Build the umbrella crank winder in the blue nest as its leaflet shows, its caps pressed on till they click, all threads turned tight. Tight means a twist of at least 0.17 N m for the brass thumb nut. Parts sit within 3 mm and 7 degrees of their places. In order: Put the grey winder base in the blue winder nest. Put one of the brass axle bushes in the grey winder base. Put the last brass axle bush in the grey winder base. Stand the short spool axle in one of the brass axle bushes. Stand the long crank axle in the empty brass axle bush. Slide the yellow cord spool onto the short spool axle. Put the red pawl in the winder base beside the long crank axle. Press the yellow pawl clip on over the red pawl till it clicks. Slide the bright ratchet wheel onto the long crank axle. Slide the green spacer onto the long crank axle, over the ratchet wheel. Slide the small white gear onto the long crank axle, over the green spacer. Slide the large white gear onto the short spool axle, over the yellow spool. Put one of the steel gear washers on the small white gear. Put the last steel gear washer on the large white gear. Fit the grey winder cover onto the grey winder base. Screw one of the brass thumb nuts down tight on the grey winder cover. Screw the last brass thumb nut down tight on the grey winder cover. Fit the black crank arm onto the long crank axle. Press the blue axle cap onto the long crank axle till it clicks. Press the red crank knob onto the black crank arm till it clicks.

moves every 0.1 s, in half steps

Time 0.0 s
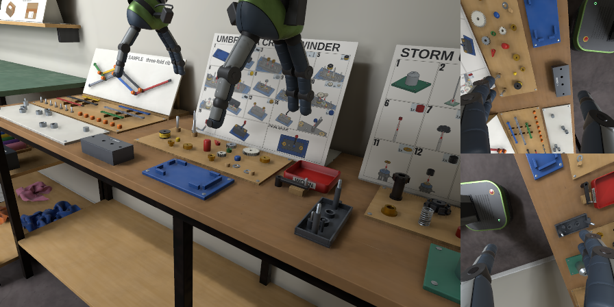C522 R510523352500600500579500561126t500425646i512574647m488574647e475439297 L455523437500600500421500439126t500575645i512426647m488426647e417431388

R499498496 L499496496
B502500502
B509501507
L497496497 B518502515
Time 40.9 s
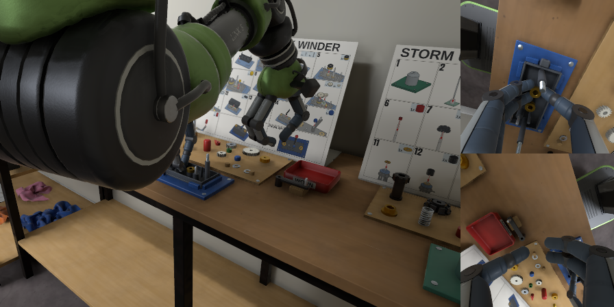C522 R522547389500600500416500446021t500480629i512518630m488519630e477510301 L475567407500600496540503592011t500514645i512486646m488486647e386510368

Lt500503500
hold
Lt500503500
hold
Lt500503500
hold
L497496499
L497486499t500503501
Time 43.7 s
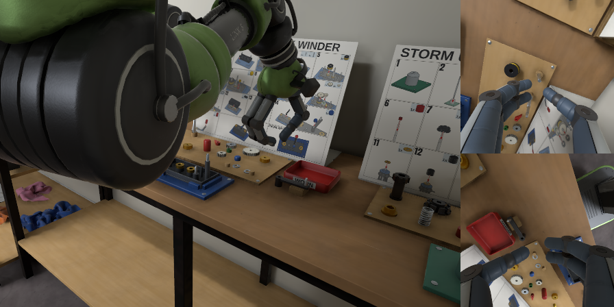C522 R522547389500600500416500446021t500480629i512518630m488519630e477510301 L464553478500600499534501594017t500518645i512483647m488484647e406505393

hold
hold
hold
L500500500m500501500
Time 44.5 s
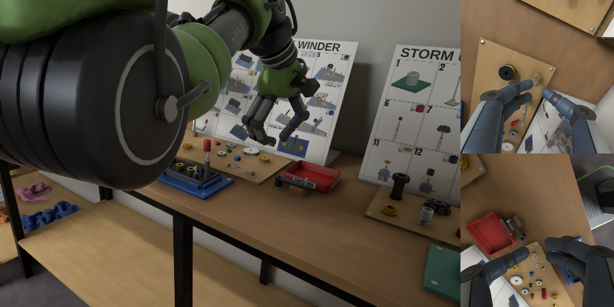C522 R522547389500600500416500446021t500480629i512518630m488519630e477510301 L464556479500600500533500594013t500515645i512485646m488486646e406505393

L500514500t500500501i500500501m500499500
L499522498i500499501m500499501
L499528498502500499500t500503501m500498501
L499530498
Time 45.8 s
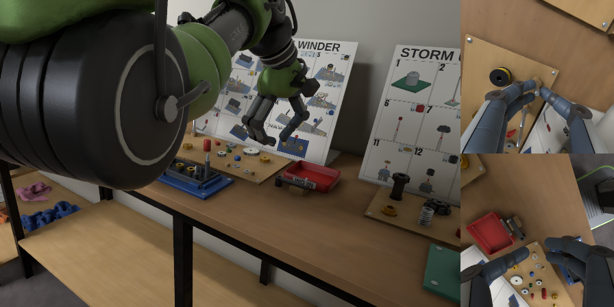C522 R522547389500600500416500446021t500480629i512518630m488519630e477510301 L464563479500600500533500594005t500512646i512490647m488490647e406505393

Lt500495500i500506500m500506500
Lt500497500i500503500
Lt500497498i500503498m500502498
Lt500495497i500506497m500503498
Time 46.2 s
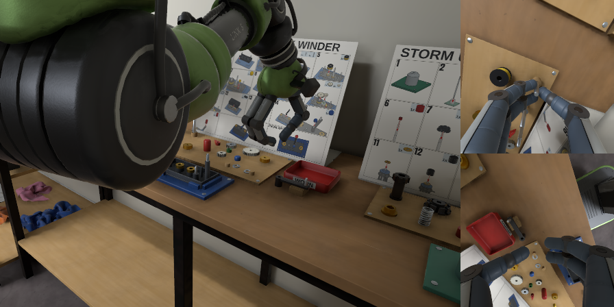C522 R522547389500600500416500446021t500480629i512518630m488519630e477510301 L464563479500600500533500594000t500509645i512491647m488495646e406505393

L499498498m500502498
L499492498t500494498i500507497m500503499
L499486498t500495498
L499478498
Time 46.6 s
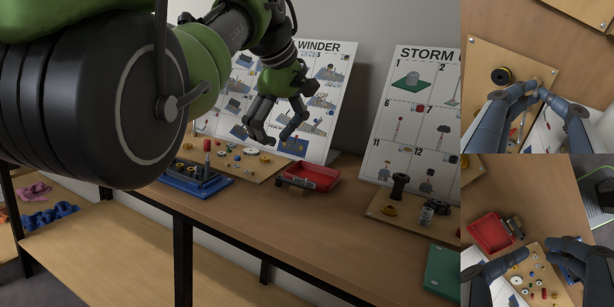C522 R522547389500600500416500446021t500480629i512518630m488519630e477510301 L464562479500600500533500594000t500508645i512491647m488497645e406505393

L499472498
L499470498i500507497
L499468498
L500468491
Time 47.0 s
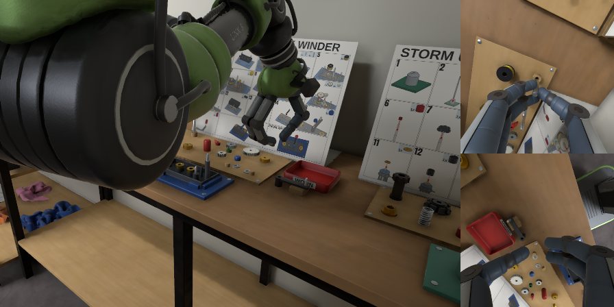C522 R522547389500600500416500446021t500480629i512518630m488519630e477510301 L464557479500600501533499594000t500508645i512491647m488497645e406505393

L504470479
L510480443
L517488409
L523496383
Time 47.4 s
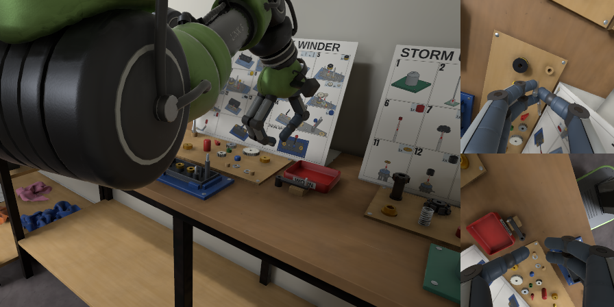C522 R522547389500600500416500446021t500480629i512518630m488519630e477510301 L467554468500600501533499594000t500508645i512491647m488497645e404507388

L525498373
L525500369
L525500369
L525500369
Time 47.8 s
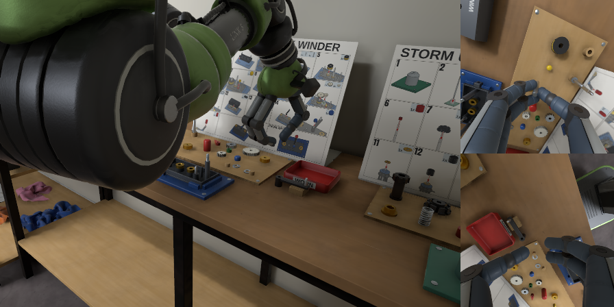C522 R522547388500600500416500446021t500480629i512518630m488519630e477510301 L471554445500600501533499594000t500508645i512492647m488497645e398509377

L525498369
L525498369
L525500369
L526500370
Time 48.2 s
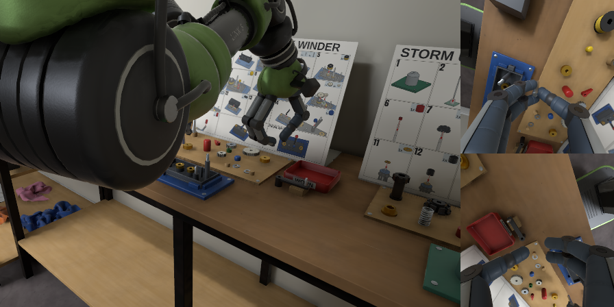C522 R522547388500600500416500446021t500480629i512518630m488519630e477510301 L476554423500600501533499594000t500508645i512492647m488497645e393510371

L524500376
L519508400t500496499i500508497
L512514429
L505512463
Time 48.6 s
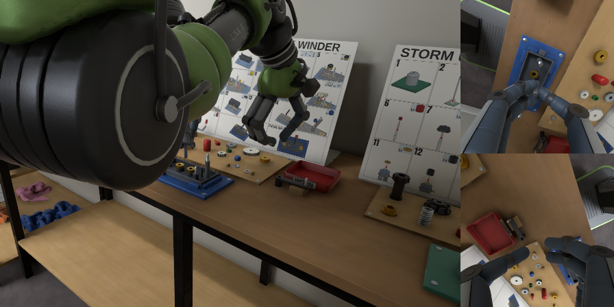C522 R522547388500600500416500446021t500480629i512518630m488519630e477510301 L479555406500600501533499594000t500508645i512492647m488497645e390510369

L502506484
hold
hold
hold
L489500505494500501500
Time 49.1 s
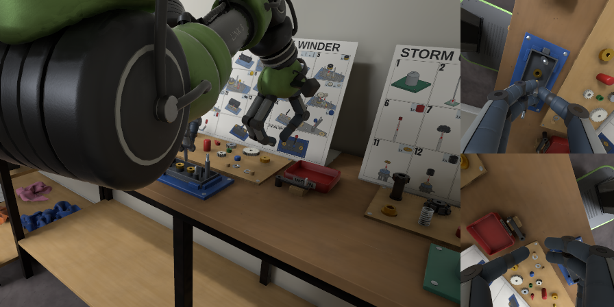C522 R522547389500600500416500446021t500480629i512518630m488519630e477510301 L479556405500600501533500594000t500508645i512492647m488497645e390510369

L482502508490500502500
L478506510488500503500
L484508507t500498499i500506497m500499500
L491510504496500502500t500499500i500505498m500498501
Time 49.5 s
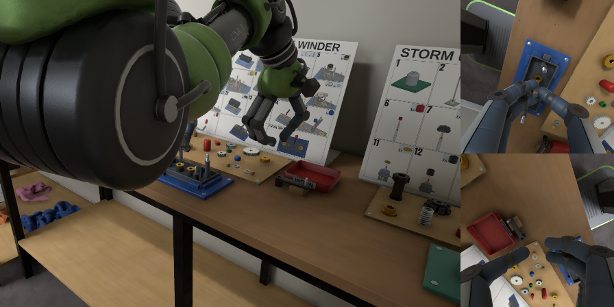C522 R522547389500600500416500446021t500480629i512518630m488519630e477510301 L476557407499600495533506594000t500508645i512492647m488497645e389510369

L496510502
L497510499
L497510499t500498499
hold
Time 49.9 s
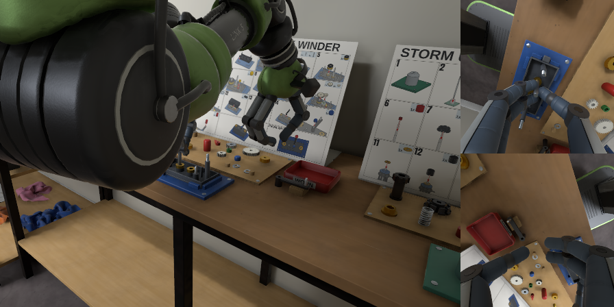C522 R522547389500600500416500446021t500480629i512518630m488519630e477510301 L476559407498600494533506594000t500509646i512493646m488496646e389510369

Lt500496498i500503499m500501499
Lm500501500
Lt500498499
hold
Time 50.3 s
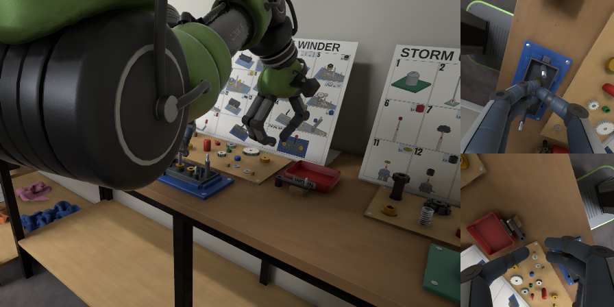C522 R522547389500600500416500446021t500480629i512518630m488519630e477510301 L476559407498600494533506594000t500507644i512496646m488496646e389510369

L499498498
L499492498502500499500
L501486497504500498500
L506482493507500497500
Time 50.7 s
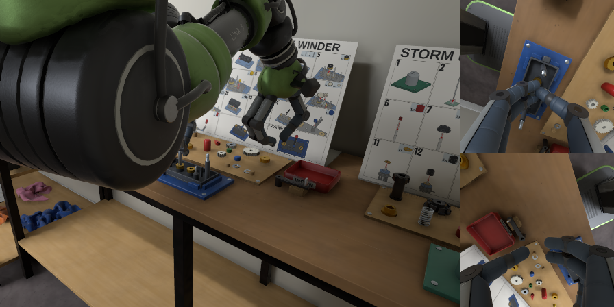C522 R522547389500600500416500446021t500480629i512518630m488519630e477510301 L476558407498600495533505594000t500507644i512496646m488496646e389510369

L512482488507500497500
L514486487507500497500
L511490491
hold
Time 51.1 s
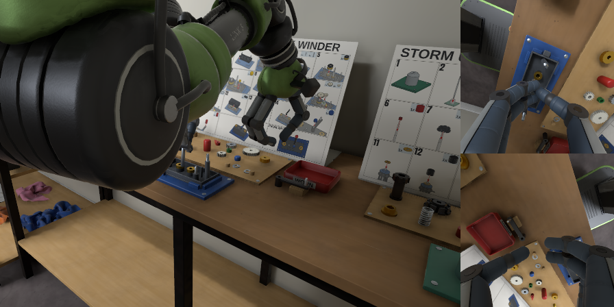C522 R522547388500600500416500446021t500480629i512518630m488519630e477510301 L478556405500600499533501594000t500507644i512496646m488496646e389510369

L503498497502500499500t500498499m500501499
Li500502499m500502499
Lt500497499
Lt500497499m500502499
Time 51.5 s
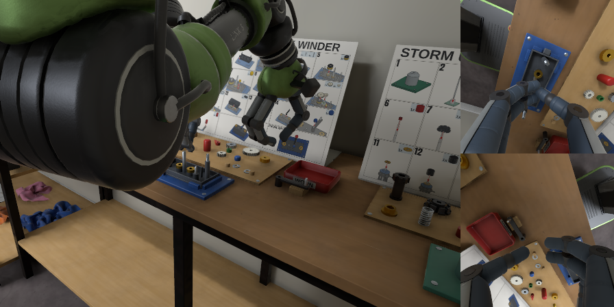C522 R522547389500600500416500446021t500480629i512518630m488519630e477510301 L479556405500600500533500594000t500506644i512496645m488496646e389510369

Lt500496499i500503499m500503499
Lt500499500i500500501m500501500
hold
L497496499t500502500i500498500m500498500
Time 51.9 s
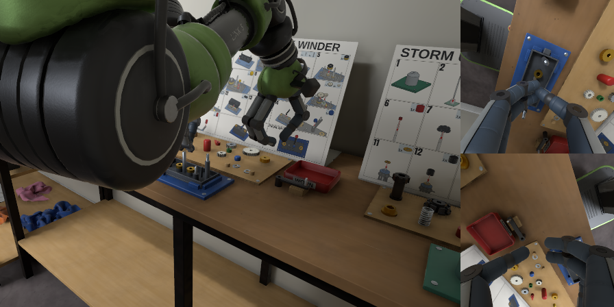C522 R522547389500600500416500446021t500480629i512518630m488519630e477510301 L479556405500600500533500594000t500506644i512495646m488496646e389510369

L497492499t500506500i500494500m500494500
L498492496t500509501i500491500m500490500
L499492494t500509501i500491501m500490501
L500494491
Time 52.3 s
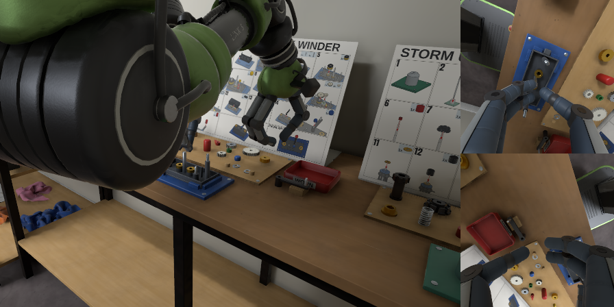C522 R522547389500600500416500446021t500480629i512518630m488519630e477510301 L479555405500600500533500594008t500514645i512488646m488488646e389510369

L500496491
Lm500499500
L500498496
hold
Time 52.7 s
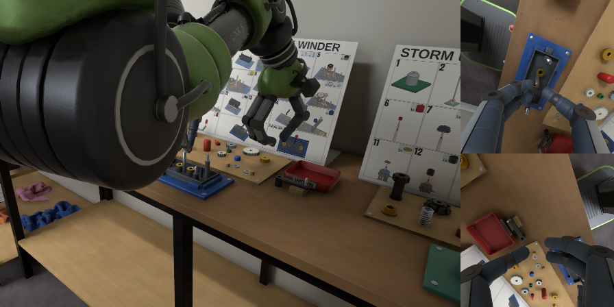C522 R522547389500600500416500446021t500480629i512518630m488519630e477510301 L479554404500600500533500594014t500516645i512486647m488485647e389510369

hold
hold
L497510499
L497520499
L497530497
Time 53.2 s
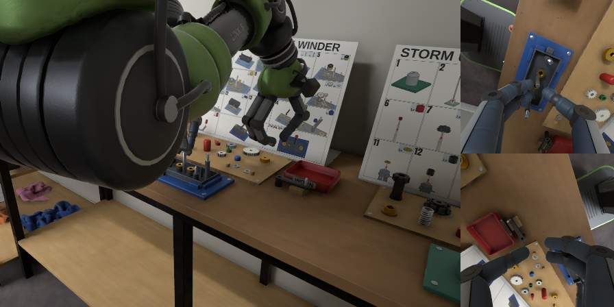C522 R522547389500600500416500446021t500480629i512518630m488519630e477510301 L479556404500600500533500594014t500516645i512486647m488485647e389510369

L499530498500500500500
L499530498
L499524498
L497516499
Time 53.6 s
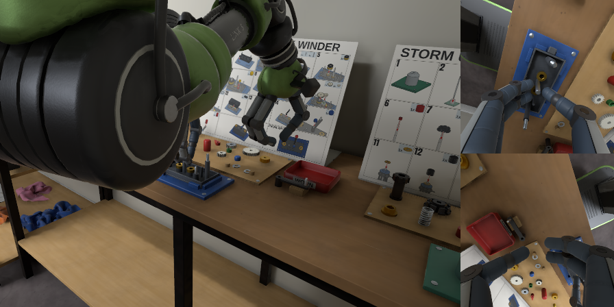C522 R522547389500600500416500446021t500480629i512518630m488519630e477510301 L479562403500600500533500594014t500516645i512486647m488485647e389510368

hold
hold
hold
Lt500496500i500505500m500504500
Lt500495500m500505500
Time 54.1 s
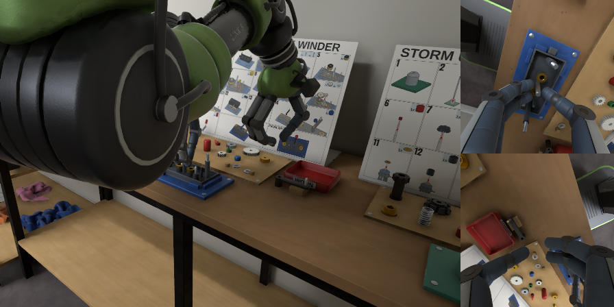C522 R522547389500600500416500446021t500480629i512518630m488519630e477510301 L479562403500600500533500594011t500515645i512487647m488487647e389510368

Lt500495500i500506500m500505500
Lt500495500i500506500m500505500
Lt500495500i500506500m500505500
Lt500499500i500501500m500505500
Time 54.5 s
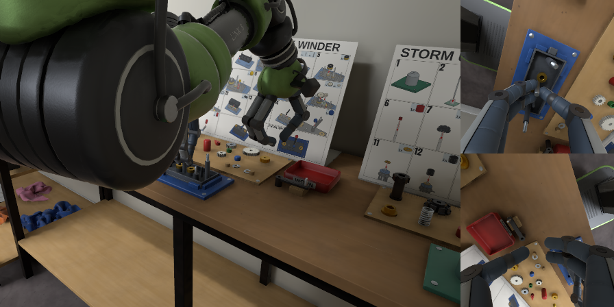C522 R522547389500600500416500446021t500480629i512518630m488519630e477510301 L479562403500600500533500594001t500510646i512492648m488492647e389510368

Lt500498499i500503498m500501499
Lt500495497i500505497m500502498
L499498498t500493497i500507497m500502498
L499492498
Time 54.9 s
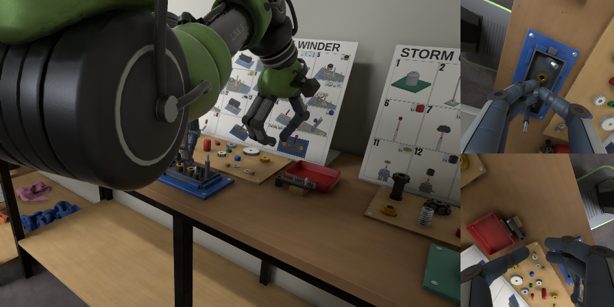C522 R522547389500600500416500446021t500480629i512518630m488519630e477510301 L479562403500600500533500594000t500508645i512492647m488495645e389510368

L499486498t500495498
L500478500i500507497m500501500
L500472500i500508497
L500470500
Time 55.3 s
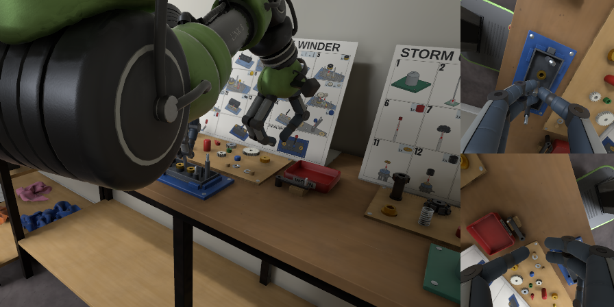C522 R522547389500600500416500446021t500480629i512518630m488519630e477510301 L479558404500600500533500594000t500508645i512492647m488496645e389510368

L498470501
L496474506
L497478512
L497482519
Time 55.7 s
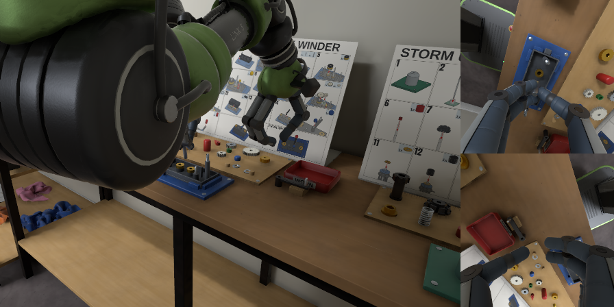C522 R522547389500600500416500446021t500480629i512518630m488519630e477510301 L479554405500600500533500594000t500508645i512492647m488496645e389510369

L496488519
L496494515
hold
hold
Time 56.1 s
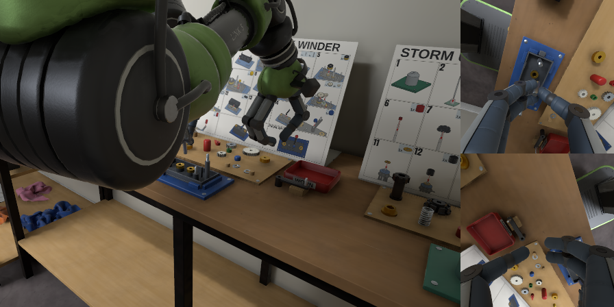C522 R522547389500600500416500446021t500480629i512518630m488519630e477510301 L478553407500600500533500594000t500508645i512492647m488496645e390510369

hold
L495508498492500508500
L490520498486500513500
L488524499485500515500
L490522498488500512500
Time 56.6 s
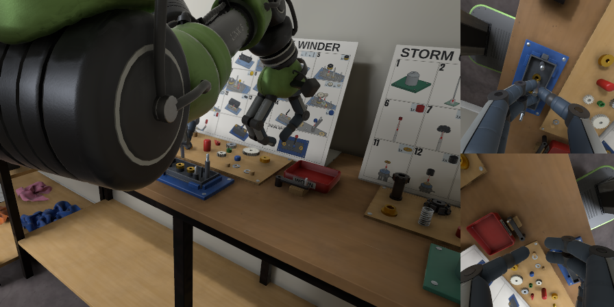C522 R522547388500600500416500446021t500480629i512518630m488519630e477510301 L477556407494600494533508594000t500508645i512492647m488496645e392510370

L492516497492500508500
L495514498
L497512499
L499510498
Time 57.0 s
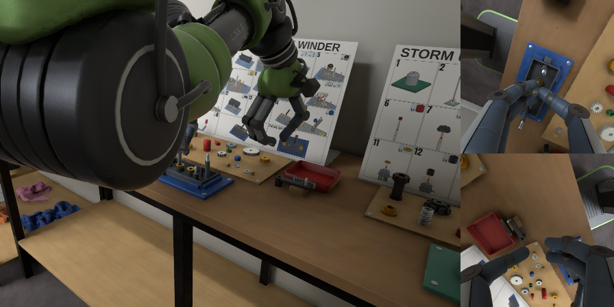C522 R522547389500600500416500446021t500480629i512518630m488519630e477510301 L476559407491599490533512594000t500508645i512492647m488496645e394510370

L499506498t500497499
hold
hold
hold
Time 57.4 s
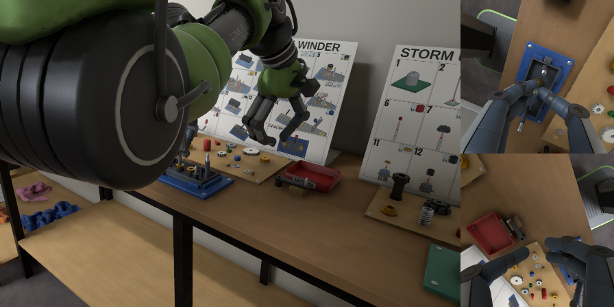C522 R522547389500600500416500446021t500480629i512518630m488519630e477510301 L476560407491599490533512594000t500508645i512492647m488496645e394510370

L498506501
L498512501
L497514499
L499510498
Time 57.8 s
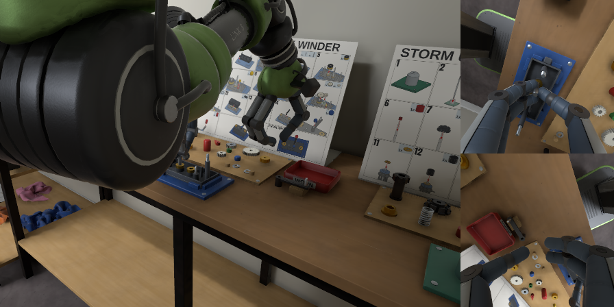C522 R522547389500600500416500446021t500480629i512518630m488519630e477510301 L476561407491599490533512594000t500508645i512492647m488496645e393510370

L499506498
hold
hold
hold
R514498487500506500500 Lt500498499i500504498
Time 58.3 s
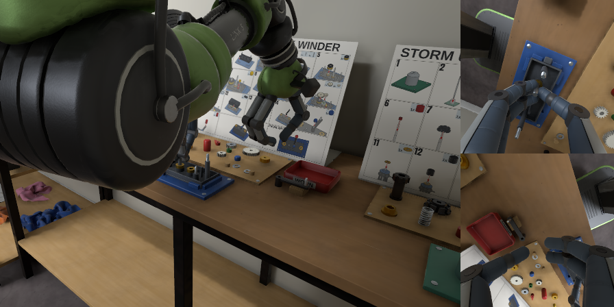C522 R522547389500600500416500446021t500480629i512518630m488519630e477510301 L476562407491599490533512594000t500508645i512492647m488496645e393510370

R534498474500512500500 Lt500499500i500501500
R561500455500522500500 Lt500502500i500498500m500498500
R576500444502528499500 L500498500t500503500i500497500m500497500
R572498446501528497500 Lt500504499i500496499m500495500
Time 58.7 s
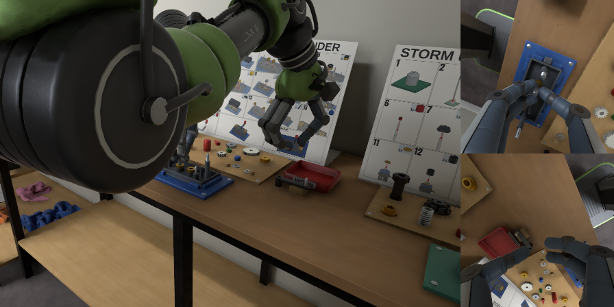C522 R531547382499600500410499456021t500480629i512518630m488519630e476510300 L476562407491599490533512594001t500510645i512490647m488495645e393510370

R554498459499522498500 Lt500505500i500495500m500493501
R531498475 L500500500m500493501
R512498488499506498500 L500498500i500498500
L500484500m500497501
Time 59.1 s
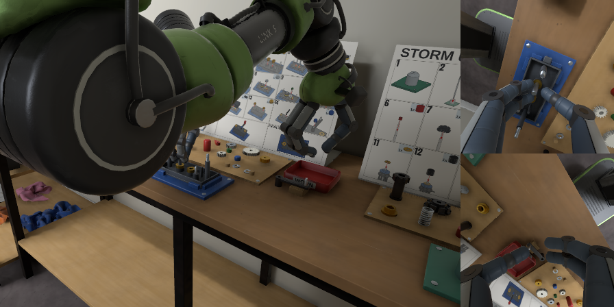C522 R538547377500600500406500465021t500480629i512518630m488519630e475510300 L477562407491599490533512594011t500515645i512486647m488488646e394510370

L500468500m500498501
L499454507502498499500
L498450521502496499500
L498460555503492497500
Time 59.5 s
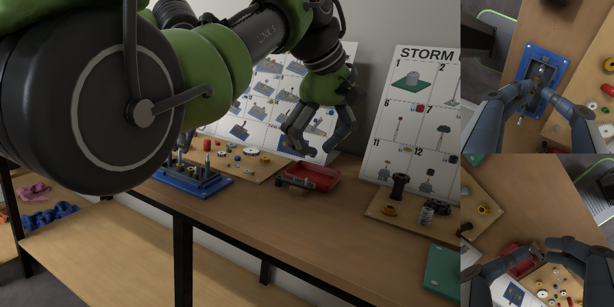C522 R538547377500600500406500465021t500480629i512518630m488519630e475510300 L477556409491599491532511594012t500515645i512486647m488486647e395510370

L501474591505488496500
L500484618507484495500
L500486629507484497500
L501486631507484497500
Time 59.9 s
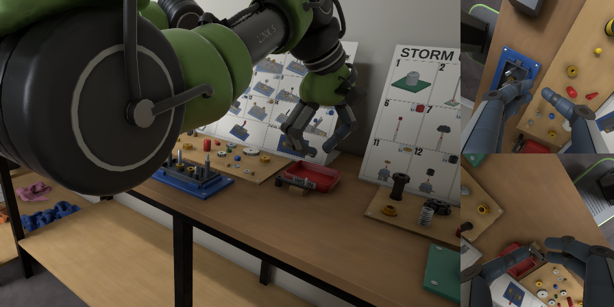C522 R538547377500600500406500465021t500480629i512518630m488519630e475510300 L477552427495600493524508597012t500515645i512486647m488486647e400509375

L500486629507484497500
L498486630507484495500
L498486630508484494500
L499486625509484496500
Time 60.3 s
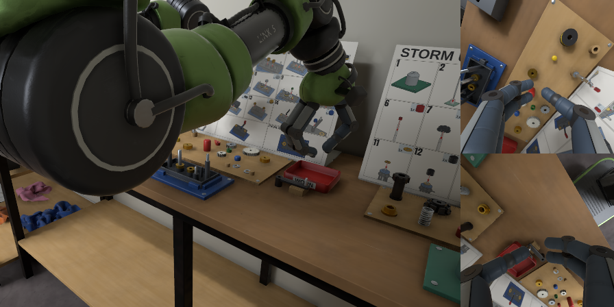C522 R538547377500600500406500465021t500480629i512518630m488519630e475510300 L478550450498600496515505599012t500515645i512486647m488486647e408507383

L499488616509484496500
L499490592507488497500
L500492564505492498500
L500494535
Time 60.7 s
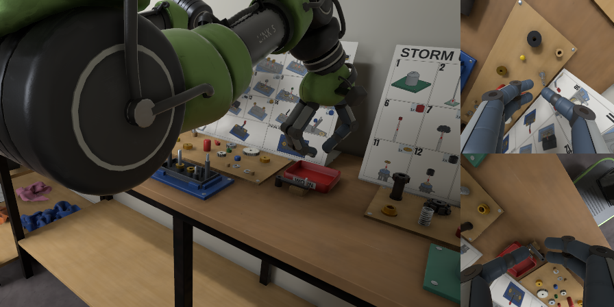C522 R538547377500600500406500465021t500480629i512518630m488519630e475510300 L478548467500600499507501600012t500515645i512486647m488486647e414504392

L498496514502498499500
hold
hold
hold
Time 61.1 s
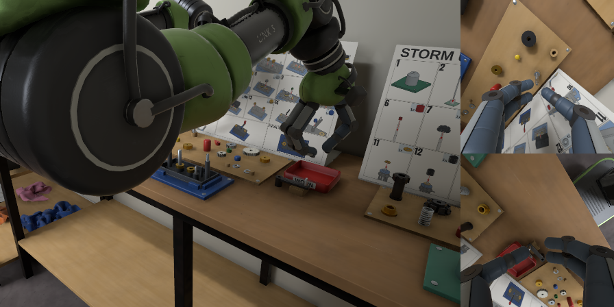C522 R538547377500600500406500465021t500480629i512518630m488519630e475510300 L478548469500600500506500600012t500515645i512486647m488486647e414503393

L502510499
L502522499
L501530497
L499534498
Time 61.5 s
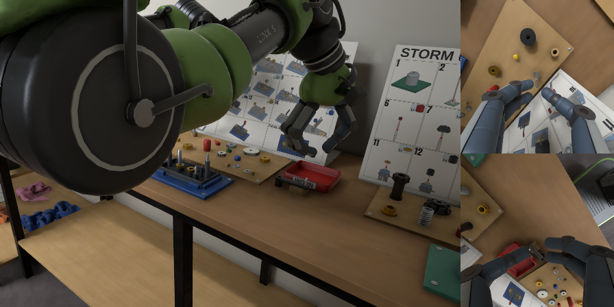C522 R538547377500600500406500465021t500480629i512518630m488519630e475510300 L478552469500600500506500600012t500515645i512486647m488486647e414503393

L499534498
L497534499
L497534499
L497534499
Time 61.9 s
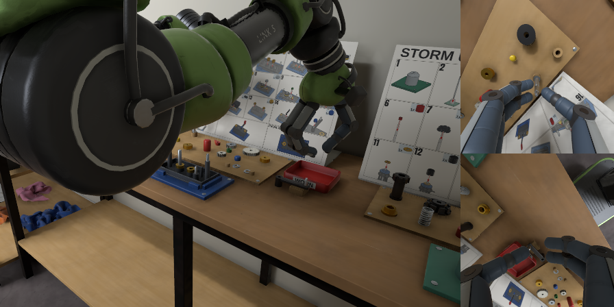C522 R538547377500600500406500465021t500480629i512518630m488519630e475510300 L478558469500600500506500600012t500515645i512486647m488486647e414503393

L499530498
L499526498
L499516498
hold
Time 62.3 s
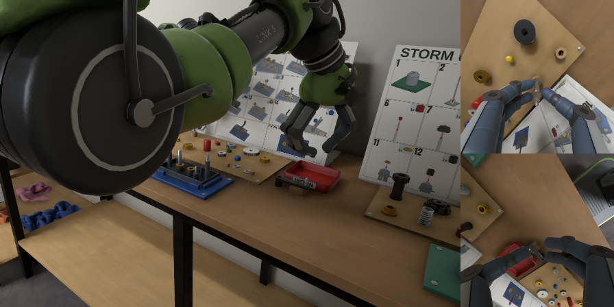C522 R538547377500600500406500465021t500480629i512518630m488519630e475510300 L478563469500600500506500600012t500515645i512486647m488486647e414503393

hold
hold
Lt500497501i500505500m500504500
Lt500496501i500506500m500505500
Lt500496500m500505500
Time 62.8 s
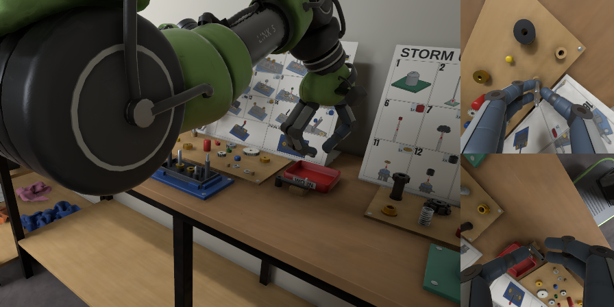C522 R538547377500600500406500465021t500480629i512518630m488519630e475510300 L478563469500600500506500600006t500512646i512490647m488489647e414503393

Lt500494500i500506500m500505500
Lt500494500i500506500m500505500
L499492498t500499499i500502499m500501499
L499486498t500497497i500505497m500502498
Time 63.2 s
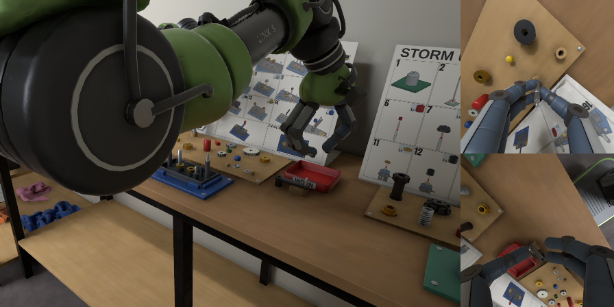C522 R538547377500600500406500465021t500480629i512518630m488519630e475510300 L478562469500600500506500600001t500510646i512491648m488493646e414503393

L499478498t500495496i500507496m500503498
L499472498i500506497
L499470498t500495498
L498470496
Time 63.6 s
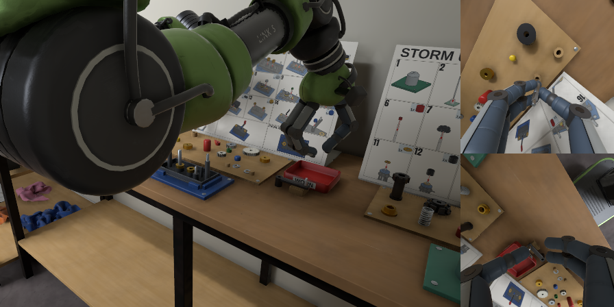C522 R538547377500600500406500465021t500480629i512518630m488519630e475510300 L478558469500600500506500600000t500509644i512492647m488496645e414503392

L500474485t500496499i500507497
L502480466
L507488431
L510492399
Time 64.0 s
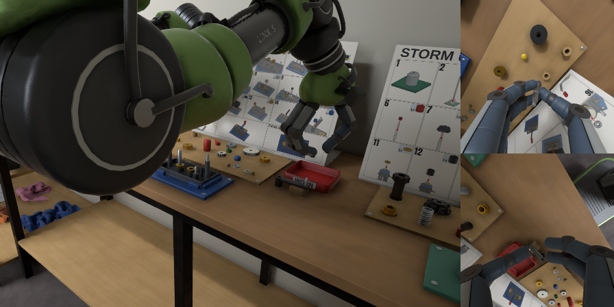C522 R538547377500600500406500465021t500480629i512518630m488519630e475510300 L479555462500600500506500600000t500509645i512491647m488496645e412505390

L513496376
L513498367
L514498365
L514498365
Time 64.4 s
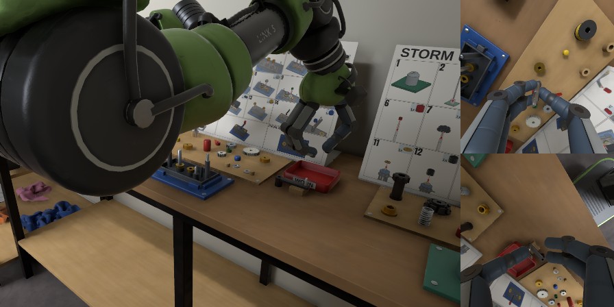C522 R538547377500600500406500465021t500480629i512518630m488519630e475510300 L482554439500600501506499600000t500509645i512491647m488496645e406508379

L513498365
L513498365
L512498370
L513498376
